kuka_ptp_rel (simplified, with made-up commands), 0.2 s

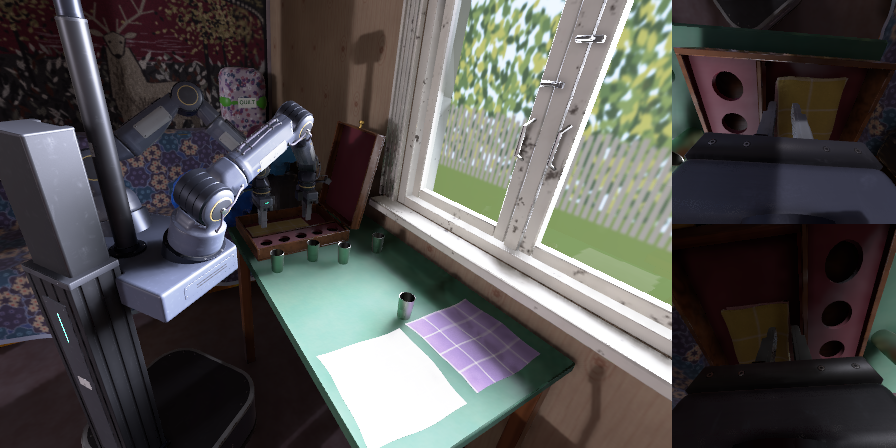R joints 6 59 5 72 -31 52 -125, 585 -216 77, 0 0 -100, -61 -79 0, 21. L joints -32 67 5 83 -30 46 21, 440 -103 76, 0 0 -100, 61 79 0, 21. Torso joints 547. Base. Camera -525 -794 669, 83 33 -45, 40 -91 6

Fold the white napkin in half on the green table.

; hold
